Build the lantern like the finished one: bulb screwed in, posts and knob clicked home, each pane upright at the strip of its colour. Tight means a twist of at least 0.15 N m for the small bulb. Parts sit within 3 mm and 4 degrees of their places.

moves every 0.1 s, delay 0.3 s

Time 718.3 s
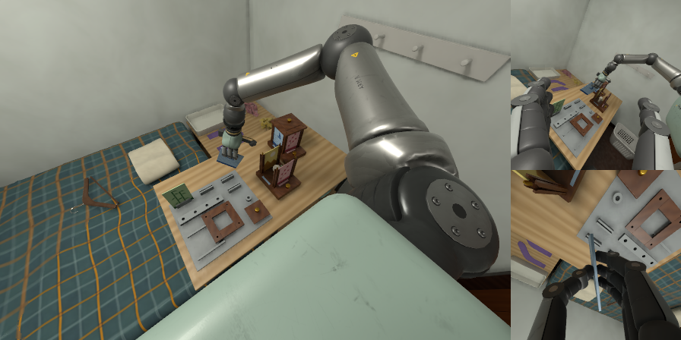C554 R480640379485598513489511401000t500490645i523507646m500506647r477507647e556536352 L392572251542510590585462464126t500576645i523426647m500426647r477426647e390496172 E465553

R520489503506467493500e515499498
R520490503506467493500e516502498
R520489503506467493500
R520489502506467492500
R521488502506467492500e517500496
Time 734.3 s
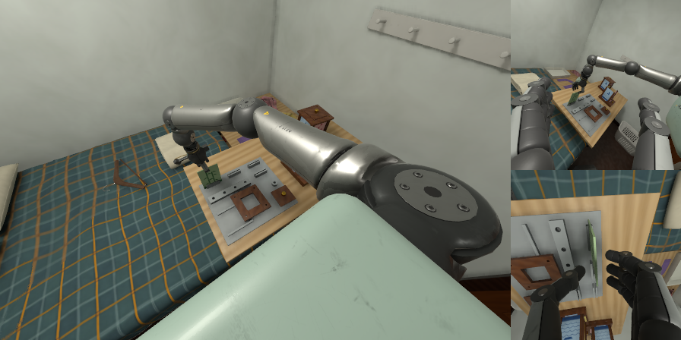C554 R444662377506598518447488584031t500475645i523523646m500524647r477523646e503567338 L392572251542510590585462464126t500576645i523426647m500426647r477426647e391496172 E465553

R503519503t500505500i500495500m500495500r500496500
R503511502t500505500i500495500m500495500r500496500
R502503499t500505500m500495500r500496500
Rt500505500i500495500m500495500r500496500
Rt500505500i500495500m500495500r500496500
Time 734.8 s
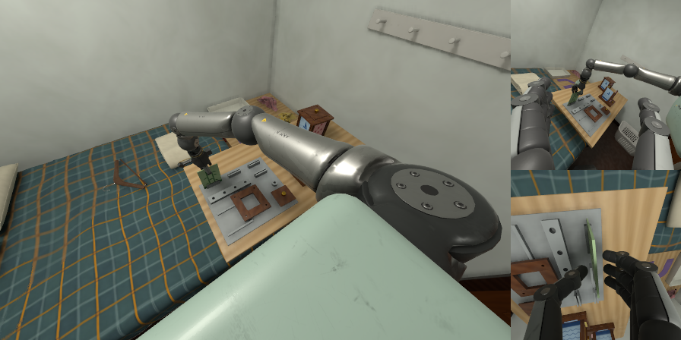C554 R445671379506598518449487585020t500480645i523518646m500518647r477519646e502572336 L392572251542510590585462464126t500576645i523426647m500426647r477426647e391496172 E465553

Rt500505500i500495500m500495500r500496500
Rt500505500i500495500m500495500r500496500
Rt500505500i500495500m500495500r500496500
Rt500505500i500495500m500495500r500496500
Rt500505500i500495500m500495500r500495500
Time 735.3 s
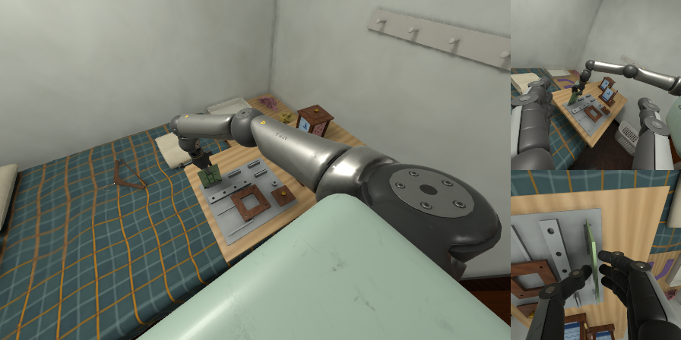C554 R445671379505598518449487585007t500486645i523511647m500511647r477513646e502572336 L392572251542510590585462464126t500576645i523426647m500426647r477426647e391496172 E465553

Rt500499500i500499500m500499500r500495500
Rr500495500
Rt500504499i500497499m500497499r500500499
R502498499t500509497i500495498m500495498r500499499
R502491499t500513495i500494498m500493497r500498498
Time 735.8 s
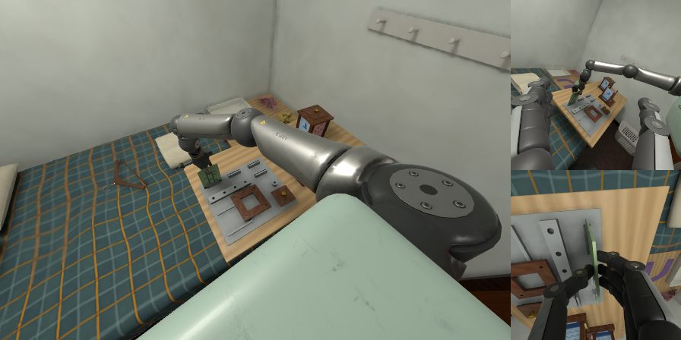C554 R445671379505598518449487585001t500489646i523507647m500508648r477508647e502572336 L392572251542510590585462464126t500576645i523426647m500426647r477426647e391496172 E465553

R503481500500499500500t500513494i500494497m500492497r500496498
R507470500499498500500r500495498
R513463502499496500500i500493497
R523460506499493500500t500511495e527473521
R533461509499490499500e536466521
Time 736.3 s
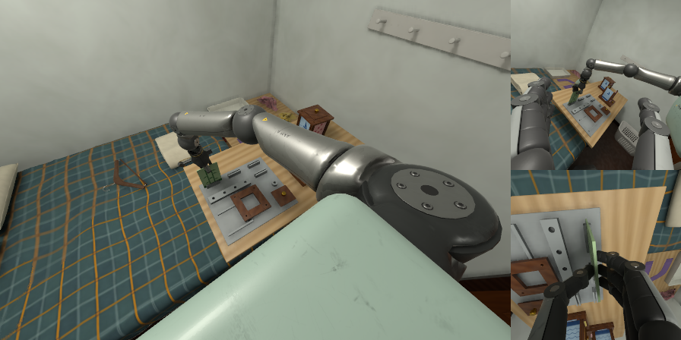C554 R446666379505598518448487584000t500490645i523507647m500507647r477508646e506568339 L392572251542510590585462464126t500576645i523426647m500426647r477426647e391496172 E465553

R540463511498488499500e538461520
R541466511498488499500e537457514
R541468511498487500500e538459510
R541467512498486500500e540467507
R544469513498485499500e542474504
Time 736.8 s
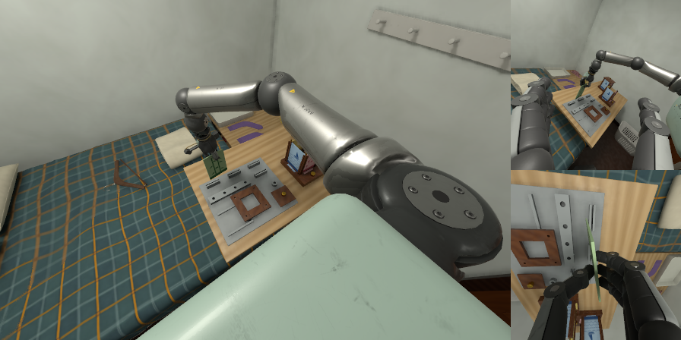C554 R460645384503598517434489575000t500490645i523506647m500507647r477508646e526549350 L392572251542510590585462464126t500576645i523426647m500426647r477426647e390496172 E465553

R544472513498485499500
R546474513498484500500
R547477514498484500500
R548481514499484500500
R548485515499483500500
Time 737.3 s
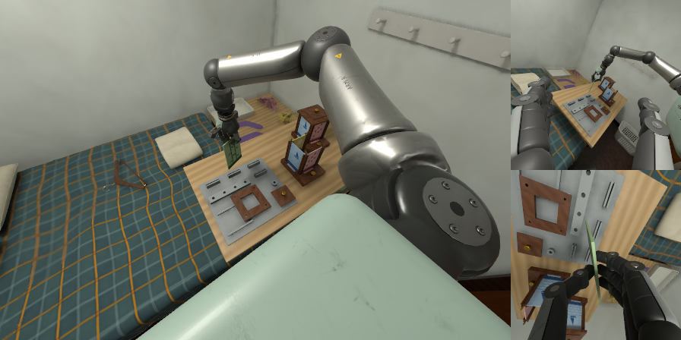C554 R483629390499599515416491554000t500490645i523506647m500507647r477508646e551535352 L391571251542510590585462464126t500576645i523426647m500426647r477426647e390496172 E465553

R550488515499483500500e536495493
R551490515500483500500e536496491
R551492515500483500500e534499490
R552494515500482500500e531502490
R550493515500483500500e527505491
